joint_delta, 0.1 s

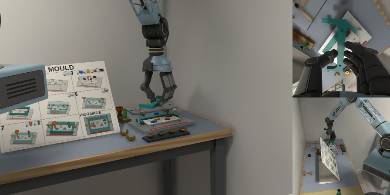R joints 15 53 7 86 -9 42 90, 809 -136 907, 0 0 -100, -6 -100 0, 17, tips 0 -22 175, 30 18 178, 0 18 178, -30 18 178. Torso joints 591. Camera -428 -617 1198, 90 39 -21, 39 -92 -5

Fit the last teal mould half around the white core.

R487490454532549474619485t500518493i500491496m500490497r500491497
